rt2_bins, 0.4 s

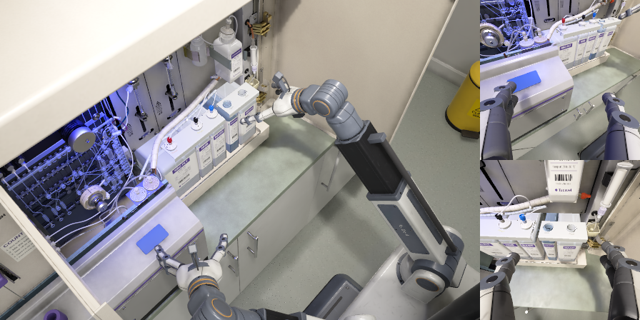R 630 -77 329, 76 4 -64, 8 -100 3, 126, tips 0 -72 146, 12 71 147, -12 71 147. L 477 322 295, 73 -40 -55, -51 -86 -5, 126, tips 0 75 145, 12 -74 147, -12 -74 147. Camera 128 508 1208, 40 -39 -83, -72 -70 -1

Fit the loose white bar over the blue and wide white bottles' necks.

1 128 128 128 128 128 128 1 128 128 128 128 128 128 128 128 128 128 128 128 128 128 128 0 128 128 128 128 128 128 128 128 128
